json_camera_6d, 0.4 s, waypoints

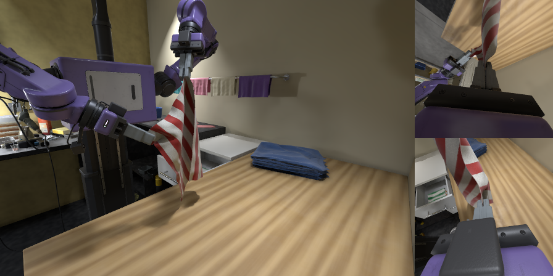R -157 0 496, 75 39 53, 49 22 -85, 2. L -68 -190 564, -9 99 -14, 98 6 -20, 5. Base. Camera 1230, 1 -97 -26
{"right": {"position": [-0.157, 0.000, 0.496], "rotation": [0.445, -0.895, 0.024, 0.487, 0.220, -0.845], "gripper": 0.002}, "left": {"position": [-0.068, -0.190, 0.564], "rotation": [0.188, 0.158, 0.969, 0.978, 0.060, -0.200], "gripper": 0.005}, "base": [0.000, 0.000, 0.000]}

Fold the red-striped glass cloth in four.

{"right": {"position": [-0.190, -0.028, 0.476], "rotation": [0.582, -0.781, 0.229, 0.587, 0.208, -0.782], "gripper": 0.000}, "left": {"position": [-0.066, -0.181, 0.585], "rotation": [0.372, 0.141, 0.917, 0.915, 0.112, -0.388], "gripper": 0.000}, "base": [0.000, 0.000, 0.000]}
